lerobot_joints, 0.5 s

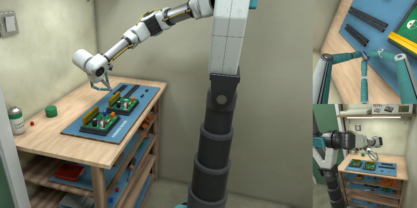R joints 70 27 -105 83 53 -105 -27, 593 -313 69, 0 -71 -71, -2 71 -71, 14, tips 0 -14 200, 12 5 198, -12 5 198. Torso joints 480. Base. Camera 17 828 567, 23 -88 -42, -96 -27 3
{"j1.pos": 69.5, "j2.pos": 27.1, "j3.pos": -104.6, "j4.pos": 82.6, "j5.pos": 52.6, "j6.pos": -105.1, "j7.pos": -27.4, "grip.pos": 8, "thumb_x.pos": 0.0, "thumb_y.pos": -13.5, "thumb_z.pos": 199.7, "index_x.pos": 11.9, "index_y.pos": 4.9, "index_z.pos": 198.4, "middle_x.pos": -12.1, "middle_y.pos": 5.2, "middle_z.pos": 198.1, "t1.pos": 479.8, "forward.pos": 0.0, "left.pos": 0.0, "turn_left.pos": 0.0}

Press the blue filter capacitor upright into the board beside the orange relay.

{"j1.pos": 67.3, "j2.pos": 54.3, "j3.pos": -87.3, "j4.pos": 99.0, "j5.pos": 73.0, "j6.pos": -81.7, "j7.pos": -49.0, "grip.pos": 0, "thumb_x.pos": 0.0, "thumb_y.pos": -13.6, "thumb_z.pos": 199.7, "index_x.pos": 5.1, "index_y.pos": 4.1, "index_z.pos": 196.5, "middle_x.pos": -5.2, "middle_y.pos": 4.5, "middle_z.pos": 196.2, "t1.pos": 479.7, "forward.pos": 0.0, "left.pos": -0.1, "turn_left.pos": 0.0}
